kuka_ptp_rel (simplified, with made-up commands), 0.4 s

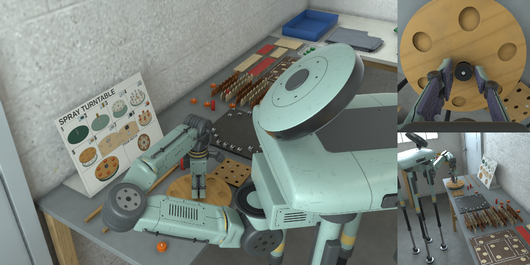R joints -8 109 69 135 -118 -91 -128, 350 -279 67, 0 0 -100, -6 -100 0, 37. Torso joints 604. Base. Camera 468 742 992, -10 -82 -56, -99 12 -1

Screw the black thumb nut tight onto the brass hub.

PTP_REL {A1 -0.21, A2 0.85, A3 0.14, A4 -0.06, A5 -0.43, A6 0.48, A7 -25.69}
GRIP(0.3)
